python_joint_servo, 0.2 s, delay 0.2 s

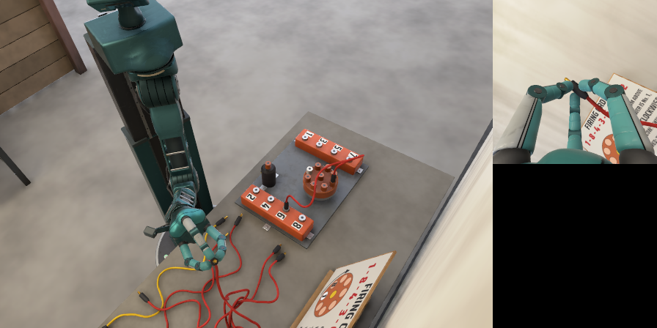R joints 24 8 121 140 -17 61, 574 -134 446, 98 -1 20, 20 9 -97, 12, tips 0 -12 152, 14 8 152, -13 7 151. Torso joints 709. Base. Camera 943 -224 1180, -56 31 -77, 56 83 -8
arm.servo_j([0.418, 0.145, 2.115, 2.444, -0.304, 1.066])
arm.gripper.move(0.012)
arm.move_thumb(0.000, -0.012, 0.152)
arm.move_index(0.014, 0.008, 0.152)
arm.move_middle(-0.013, 0.007, 0.151)
torso.move(0.709)
base.move(0.000, 0.000, 0.000)

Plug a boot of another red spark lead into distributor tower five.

arm.servo_j([0.418, 0.145, 2.116, 2.441, -0.303, 1.069])
arm.gripper.move(0.000)
arm.move_index(0.002, 0.003, 0.146)
arm.move_middle(-0.002, 0.002, 0.146)
